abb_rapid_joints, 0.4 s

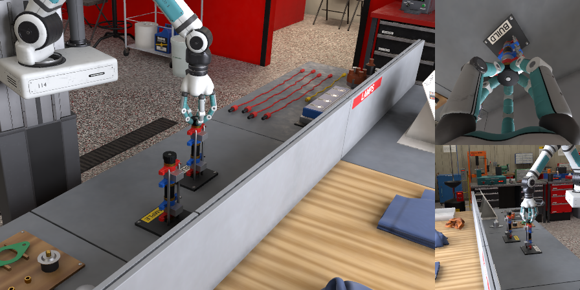R joints -38 30 108 0 42 25, 456 311 1040, 0 0 -100, 97 23 0, 29, tips 0 -22 146, 22 -9 147, 16 17 146, -11 19 146, -21 -4 146. Torso joints 812. Camera 1576 -612 1670, -66 60 -44, 65 75 5
MoveAbsJ [-38.4,30.1,108.2,-0.2,42.2,25.4], vmax, fine, tool0;
g_MoveTo 29.3;
Set_thumb [0.0,-22.2,146.3];
Set_index [21.7,-8.9,146.6];
Set_middle [15.8,17.2,145.7];
Set_ring [-11.5,19.2,146.5];
Set_little [-20.7,-4.4,145.8];
Set_torso [812.4];

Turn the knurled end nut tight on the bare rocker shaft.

MoveAbsJ [-38.3,30.0,108.2,0.2,42.0,63.1], vmax, fine, tool0;
g_MoveTo 14.0;
Set_thumb [0.0,-2.9,135.8];
Set_index [-2.3,4.8,131.2];
Set_middle [-5.0,2.3,131.2];
Set_ring [-1.9,-7.1,129.3];
Set_little [6.3,-6.9,130.6];
